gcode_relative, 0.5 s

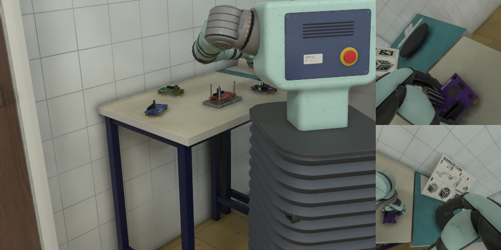R 466 -116 342, 0 0 -100, 100 0 0, 81, tips 13 -10 103, 18 89 104, 3 90 105. L 604 -43 17, 0 0 -100, -64 76 0, 54, tips 12 -7 105, 20 -73 105, 5 -73 106. Base. Camera -1173 511 563, 93 -12 -36, -14 -99 -3

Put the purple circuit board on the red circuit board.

T2 G91 G1 X0.5 Y-0.3 Z11.5 A0.0 B0.0 C-0.3 S38.0
T2 M100 (thumb) 0.9 -1.6 0.0
